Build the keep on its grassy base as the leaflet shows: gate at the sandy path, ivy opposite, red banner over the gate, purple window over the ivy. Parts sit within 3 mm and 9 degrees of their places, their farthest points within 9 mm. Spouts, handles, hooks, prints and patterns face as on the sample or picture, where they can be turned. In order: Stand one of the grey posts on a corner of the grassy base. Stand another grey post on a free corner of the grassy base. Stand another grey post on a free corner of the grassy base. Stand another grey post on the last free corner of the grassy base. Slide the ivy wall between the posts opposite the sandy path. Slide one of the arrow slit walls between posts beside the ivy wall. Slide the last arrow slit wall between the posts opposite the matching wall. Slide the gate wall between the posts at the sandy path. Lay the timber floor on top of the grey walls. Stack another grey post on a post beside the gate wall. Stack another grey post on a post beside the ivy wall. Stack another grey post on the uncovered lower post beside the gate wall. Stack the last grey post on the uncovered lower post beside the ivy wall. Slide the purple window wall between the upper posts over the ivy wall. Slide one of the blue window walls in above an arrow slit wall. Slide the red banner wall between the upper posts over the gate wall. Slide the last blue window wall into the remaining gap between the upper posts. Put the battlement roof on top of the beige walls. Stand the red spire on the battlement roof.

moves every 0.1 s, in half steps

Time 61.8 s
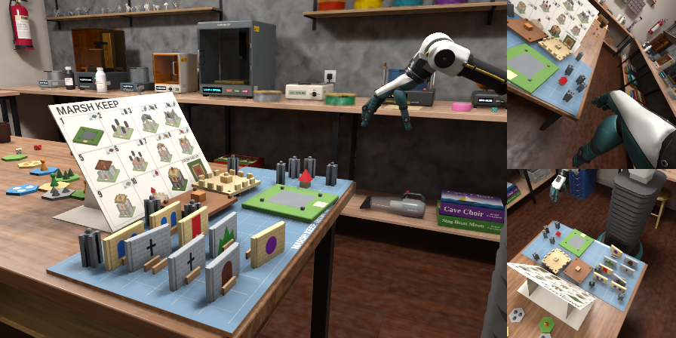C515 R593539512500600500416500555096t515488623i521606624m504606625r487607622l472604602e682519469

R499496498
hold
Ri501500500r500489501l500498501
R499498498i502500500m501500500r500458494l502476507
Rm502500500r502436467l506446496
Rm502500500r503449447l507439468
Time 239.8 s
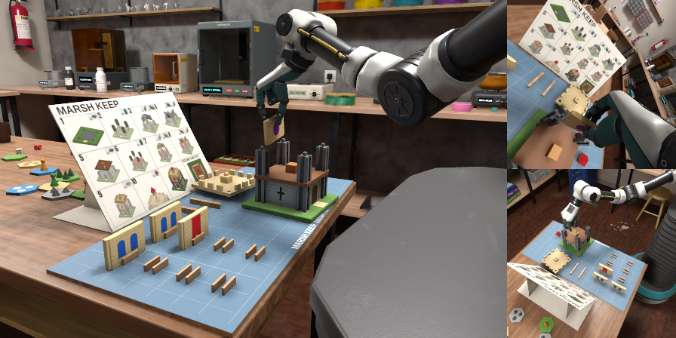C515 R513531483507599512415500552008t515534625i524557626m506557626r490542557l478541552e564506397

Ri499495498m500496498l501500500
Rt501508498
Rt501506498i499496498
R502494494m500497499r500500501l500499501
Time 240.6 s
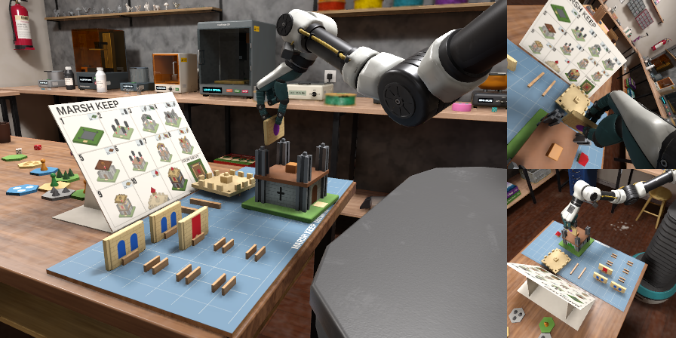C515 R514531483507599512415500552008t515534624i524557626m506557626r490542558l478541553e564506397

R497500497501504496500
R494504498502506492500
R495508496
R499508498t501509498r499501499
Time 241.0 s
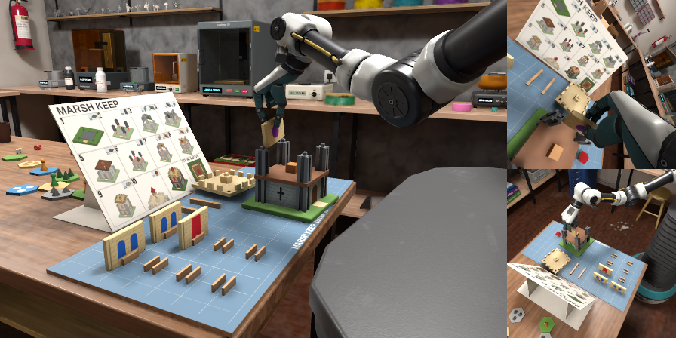C515 R513533483511599512416502554008t515534624i524557626m506557625r490542557l478542552e561506396

R501510496i499494498l500500499
R502504494
R500500494i499495498
R498496493498500501500t500508497l501500500
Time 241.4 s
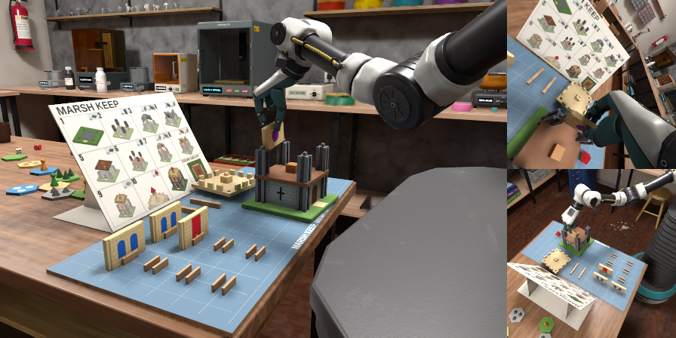C515 R513535483511599512416502554008t515534625i524557626m506557625r489543556l478542551e562507396

R499496496495500503500t500507498m500497499
R502496499494500505500t500506498i499496499r500499501l501500501
R506498502492500506500t501508498
R505500504489500507500i499495498m500497498
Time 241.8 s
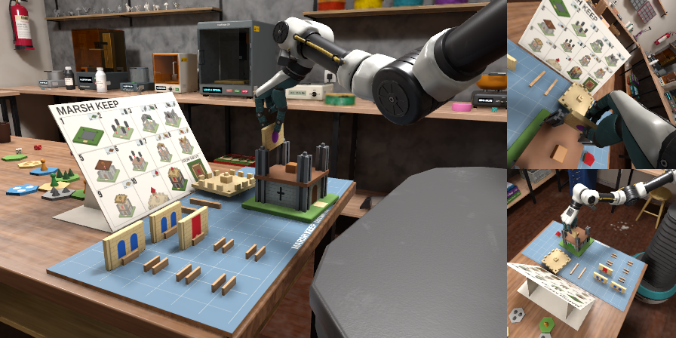C515 R513536483507600506416502554008t515534624i524557626m506557626r490542557l478542552e562505397

R505502506489500507500
R505502504490500505500
hold
R503494497499500502500t501510497m500496499r500501499
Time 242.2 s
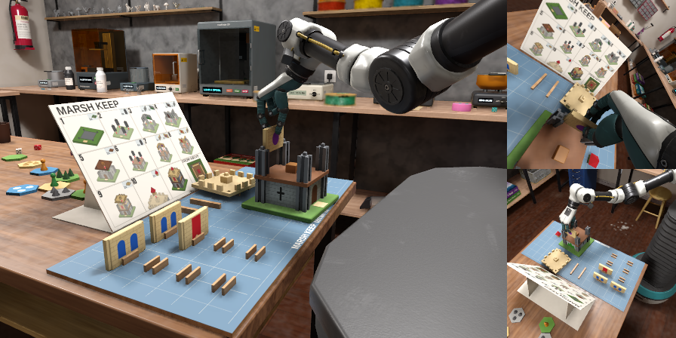C515 R513537484504600501416503554008t515534625i524557626m506557625r490542557l478542552e560501399

R501494496t501511497l500500499
Rm500496498
R499498496t500510497r500500499
R501510496t500509497
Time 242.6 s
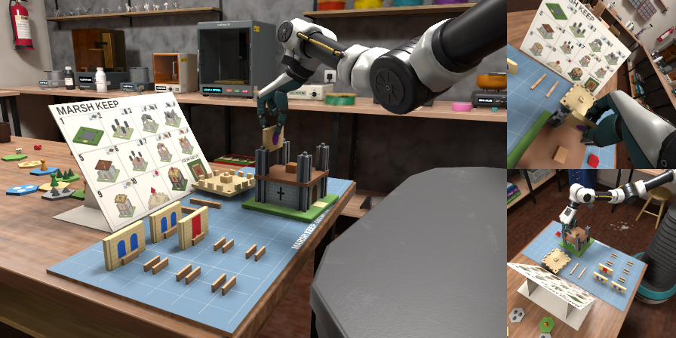C515 R513538484503600501416502554007t515535624i524557626m507557625r490543556l478542551e561502399

R501526496t500508497
R502542494
R501548496t501510497
R501534496t501512497i499493498m499495498
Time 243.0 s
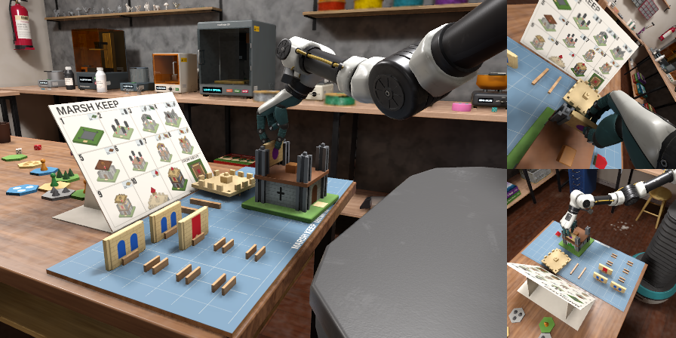C515 R514548484503600501416502554007t515534624i524557626m507557625r490543556l478541551e560503398

R501518496t501514496m499494498
R502506494
Rt501512496
Rt501510497i498494498m500495498
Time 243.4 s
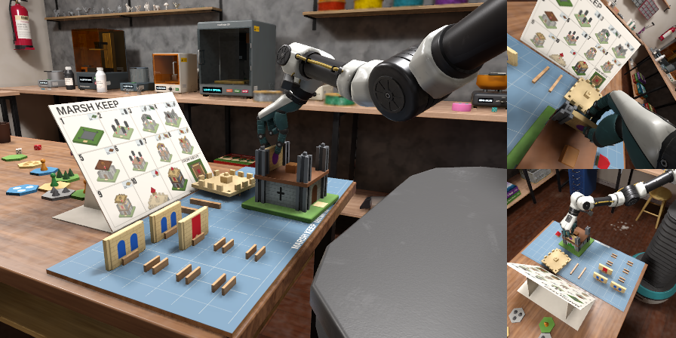C515 R514550484503600501416502554007t515535624i524557626m506557625r490543556l478541551e560504397

Rt501509497m500496498
Rt501508497i499495498
Rt501507498m500497498
R501498496t501506499i499497499m500498499
R501496496t500502500i499499500m500499500
R501492496t500499500i500501500m500501500
R501488496t500497500i500503500m500503500
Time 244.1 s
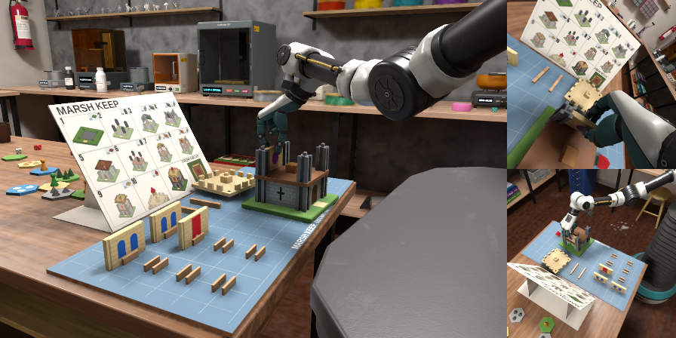C515 R514550484503600501416502554010t515533625i524558626m507558626r490543556l478541551e560504397

R501480496t500495500i500505500m500505500
R501464496t500493500i500510500m500508500r500499502l501499504
R497452491t500496500i500507500r500498506l500499503
R474448474500498500500r500499504l501498506
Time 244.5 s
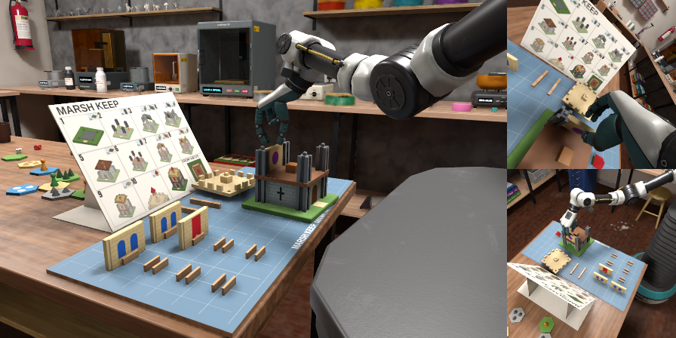C515 R513542483503600501416502554024t515527625i524566626m507566625r490541560l478540554e561503398

R452454452l500499503
R433470436500496500500r500498503l500500503
R425484430499496502500r500498504l500500502
R422494427499496502500
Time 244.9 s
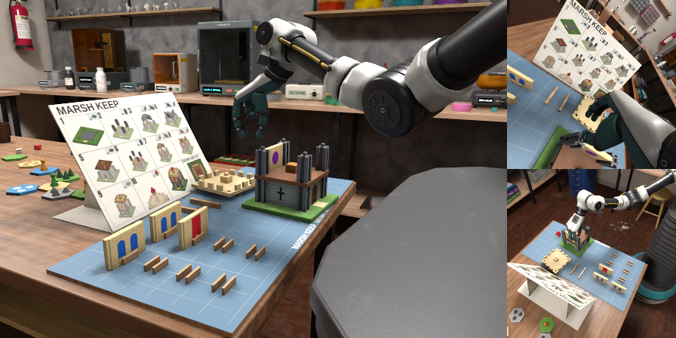C515 R498537470503600501414502552025t515527625i524566626m507566625r490539564l478540558e557509393

R422496427499496502500l501500501
R422498427r500501501l501500501
R422496427498496499500r500501501
R424496427500496500500r500501501
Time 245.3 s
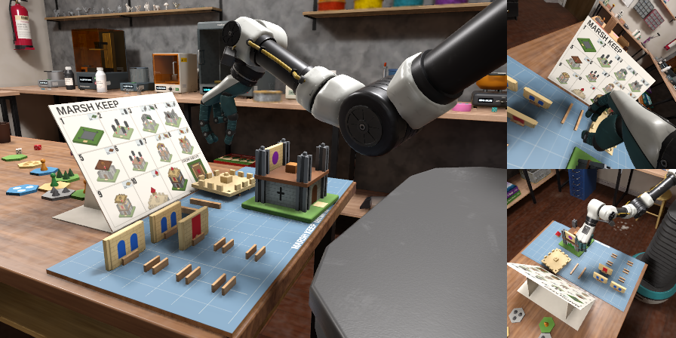C515 R481537455502600500413502549025t515527625i524566626m507566625r490540565l479539559e546515385

R424496427499496502500
R424502427499496502500
R424508432499496502500
R433534438500496500500
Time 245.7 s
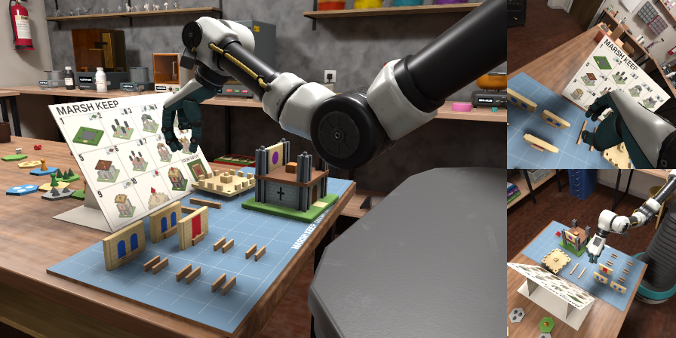C515 R464540440501600500412501547025t515527625i524566626m507567625r490540566l479540559e535517374

R445558446500496500500
R461578461499496502500
R479582479
R493572489500498500500
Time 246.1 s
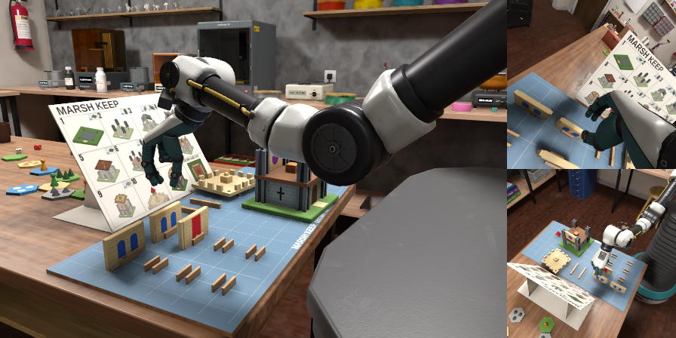C515 R457557433501600500411501545025t515527625i524567626m507567625r490540566l479540559e531521366

R498552493
R499522496501498502500
hold
R501496498
